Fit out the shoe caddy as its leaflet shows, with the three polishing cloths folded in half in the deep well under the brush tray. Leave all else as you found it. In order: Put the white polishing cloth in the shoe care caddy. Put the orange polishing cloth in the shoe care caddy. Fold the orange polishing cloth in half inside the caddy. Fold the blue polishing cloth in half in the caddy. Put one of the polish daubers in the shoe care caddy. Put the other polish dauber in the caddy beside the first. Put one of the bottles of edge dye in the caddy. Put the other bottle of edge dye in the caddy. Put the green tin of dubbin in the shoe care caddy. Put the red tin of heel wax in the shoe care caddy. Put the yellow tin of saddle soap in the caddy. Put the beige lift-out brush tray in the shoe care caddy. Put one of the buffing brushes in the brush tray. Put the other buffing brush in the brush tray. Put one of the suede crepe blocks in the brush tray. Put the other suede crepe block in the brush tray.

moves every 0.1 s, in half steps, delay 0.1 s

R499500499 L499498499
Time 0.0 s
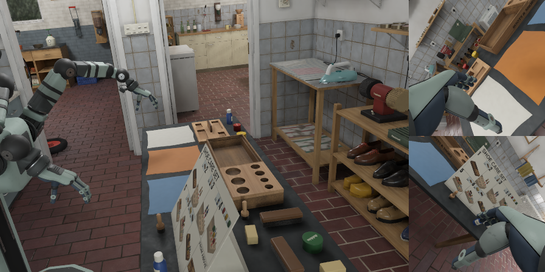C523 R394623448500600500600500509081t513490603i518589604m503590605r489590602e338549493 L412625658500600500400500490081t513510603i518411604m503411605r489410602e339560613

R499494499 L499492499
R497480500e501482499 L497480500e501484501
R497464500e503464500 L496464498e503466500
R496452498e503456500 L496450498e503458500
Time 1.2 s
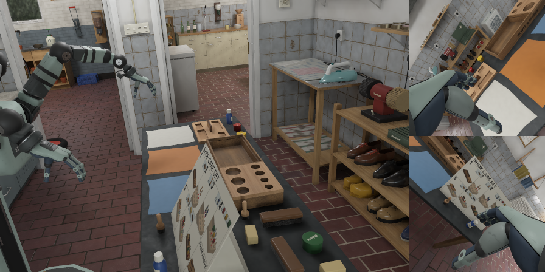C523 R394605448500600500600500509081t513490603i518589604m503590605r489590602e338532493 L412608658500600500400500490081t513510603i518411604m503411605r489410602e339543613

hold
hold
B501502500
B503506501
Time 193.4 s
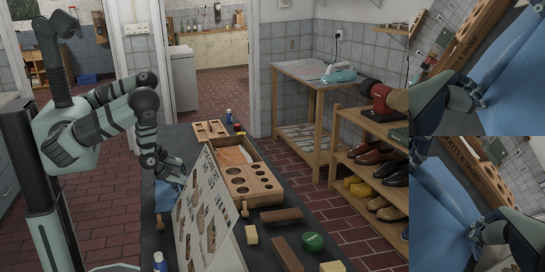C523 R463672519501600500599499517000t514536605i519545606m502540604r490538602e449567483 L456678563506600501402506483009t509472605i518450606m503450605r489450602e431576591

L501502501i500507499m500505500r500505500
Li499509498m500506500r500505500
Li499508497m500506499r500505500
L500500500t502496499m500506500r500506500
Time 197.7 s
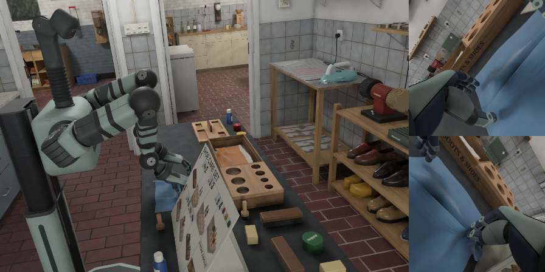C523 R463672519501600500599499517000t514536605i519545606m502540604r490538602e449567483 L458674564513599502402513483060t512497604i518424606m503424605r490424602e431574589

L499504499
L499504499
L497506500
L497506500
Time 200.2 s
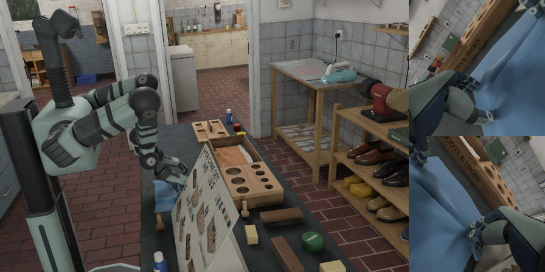C523 R463672519501600500599499517000t514536605i519545606m502540604r490538602e449567483 L454677563514599503402514483058t513495604i518424606m503424605r490424602e432577584

L480502497t500507500e503510494
L479502498t500507500
L482502498t500507500
L483502497
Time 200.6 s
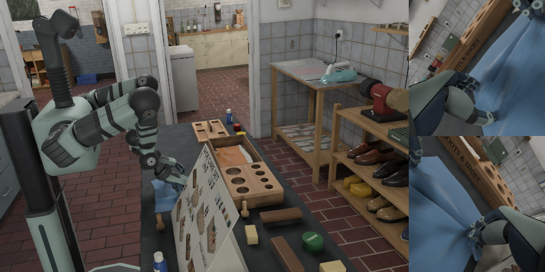C523 R463672519501600500599499517000t514536605i519545606m502540604r490538602e449567483 L451677562514599503402514483060t513497604i518424606m503424605r490424602e432578582

L484502498
L486504500
Lt499505499
L492504500
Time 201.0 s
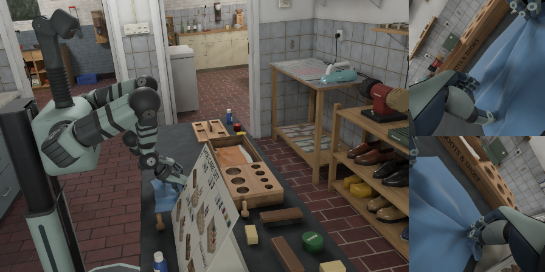C523 R463672519501600500599499517000t514536605i519545606m502540604r490538602e449567483 L449677562514599503402514483060t513497605i518424606m503424605r490424602e432578579

hold
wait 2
L494502500t500499500i500501500m500504501r500503500
L496500501t500495500i500505499m500507500r500506500
L496494501499500501500t500491500i500508500m500510500r500510500
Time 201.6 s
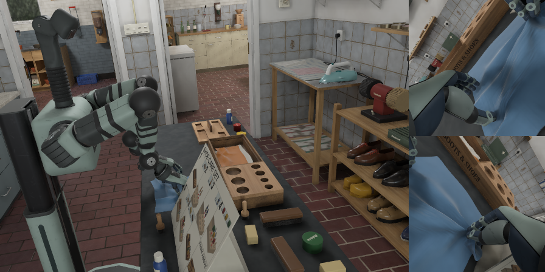C523 R463672519501600500599499517000t514536605i519545606m502540604r490538602e449567483 L448677562514599503402514483057t513495605i518425606m503426605r490425602e432578579

L499490501t500489500i500510500m500511500r500511500
L500486500500500503500t500489500i500511500m500511500r500511500
L500484500500500503500t500492500i500505500m500505500r500505500
L501486501500500503500t500497500i500505500m500504500r500504500
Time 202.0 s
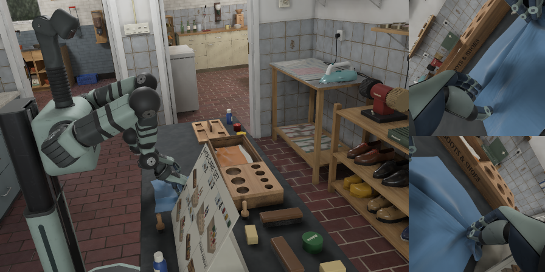C523 R463672519501600500599499517000t514536605i519545606m502540604r490538602e449567483 L448675562512599502402512483034t513484605i517436606m503439605r490438602e431576581

L504490502500500506500t500501500i500501500m500501500r500502500
L508492503498500507500t500494498i500506499m500504499
L511492503498500507500t500499500i500502500m500501500
L514496503498500507500t500495499i500503499m500501499
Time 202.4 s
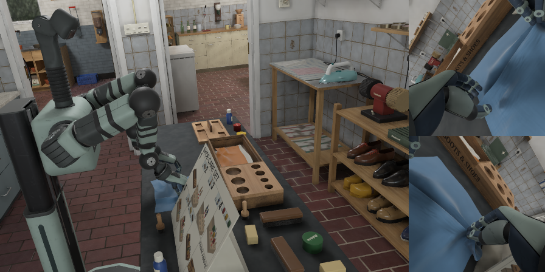C523 R463672519501600500599499517000t514536605i519545606m502540604r490538602e449567483 L450673562507600502402507483027t513480604i517441605m503442605r490440602e430573587

L514496503498500507500t500501500i500499500m500499500
L513496502498500504500t500501500
L510498502498500504500
L506498500
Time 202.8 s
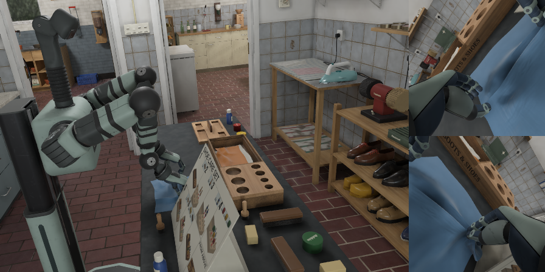C523 R463672519501600500599499517000t514536605i519545606m502540604r490538602e449567483 L453672563503600500401503483026t513480604i517441605m503441605r490441602e429571593

L503498500500500503500
hold
hold
hold
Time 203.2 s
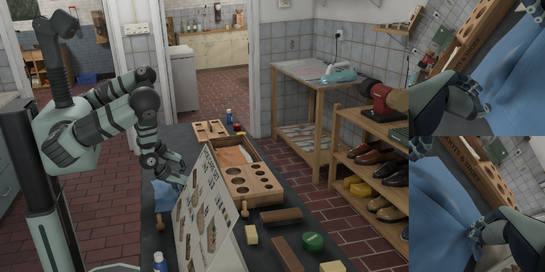C523 R463672519501600500599499517000t514536605i519545606m502540604r490538602e449567483 L454672563501600500401501483027t513480604i517441605m503441605r490441602e429571595

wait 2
L500500500
L503500503
L506500503
L507500502
L510500502
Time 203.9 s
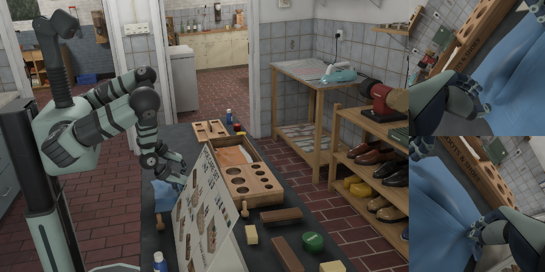C523 R463672519501600500599499517000t514536605i519545606m502540604r490538602e449567483 L455672563501600500401501483027t513480604i517441605m503441605r490441602e429571596

L510500502
L507502502
L504504502
L501506501
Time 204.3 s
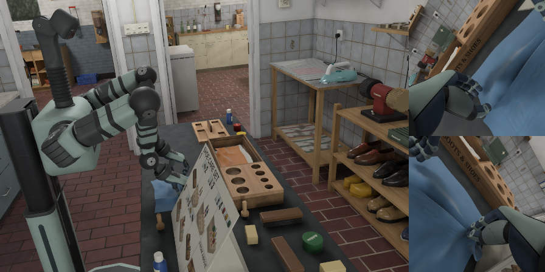C523 R463672519501600500599499517000t514536605i519545606m502540604r490538602e449567483 L458673563501600500401501483027t513480604i517440605m503441605r490441602e429572597

L497508500
L494508500
L493506498
L490502498
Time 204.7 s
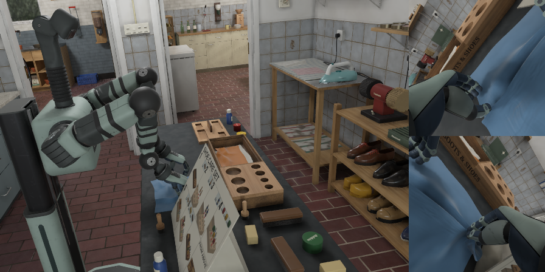C523 R463672519501600500599499517000t514536605i519545606m502540604r490538602e449567483 L457675563501600500401501483027t513480604i517440605m503441605r490441602e430573597

L487500498
L487500498
L487502498
L487504498
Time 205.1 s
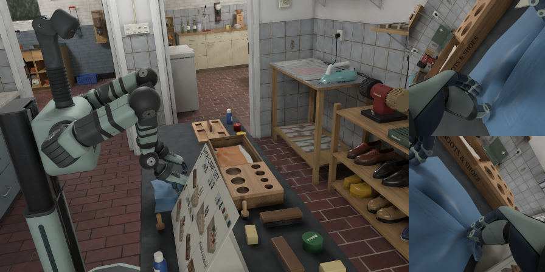C523 R463672519501600500599499517000t514536605i519545606m502540604r490538602e449567483 L456675563501600500401501483027t513480604i517440605m503441605r490441602e430573595

L487504498
L489506500
L490506498
L490506498
